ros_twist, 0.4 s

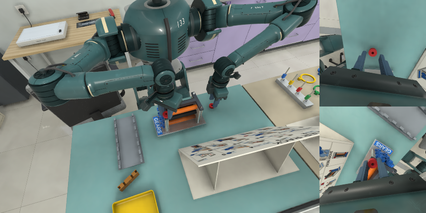R 357 -94 152, 0 0 -100, -77 -64 0, 26. L 303 167 46, 0 0 -100, 98 -20 0, 37. Base. Camera 690 -193 661, -59 14 -80, 32 95 -7

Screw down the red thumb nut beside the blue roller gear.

right_twist: {linear: {x: 0.000, y: 0.001, z: 0.000}, angular: {x: 0.00, y: 0.00, z: -0.36}}
right_gripper: {position: 0.041}
left_twist: {linear: {x: 0.000, y: 0.000, z: 0.000}, angular: {x: 0.00, y: 0.00, z: 0.00}}
left_gripper: {position: 0.037}
cmd_vel: {linear: {x: 0.000, y: 0.000}, angular: {z: 0.000}}
